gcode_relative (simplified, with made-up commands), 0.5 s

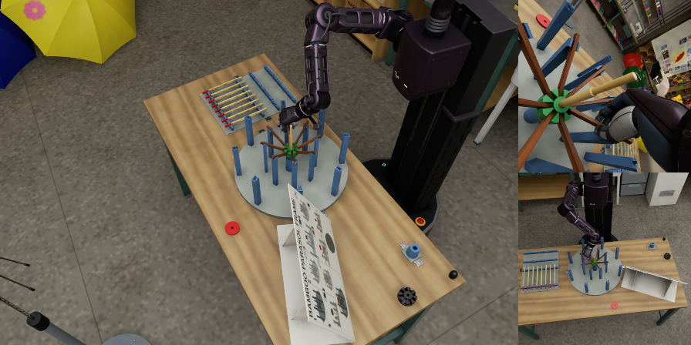R 533 -40 163, -7 -28 -96, 97 -25 0, 3, tips 12 31 104, 20 46 106, 5 47 105, -8 35 51, -18 34 47. Base. Camera 889 922 1310, -14 -57 -81, -95 31 -6

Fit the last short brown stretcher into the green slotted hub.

G91 G1 X-0.8 Y0.7 Z-7.6 A0.0 B0.0 C0.0 S0.0
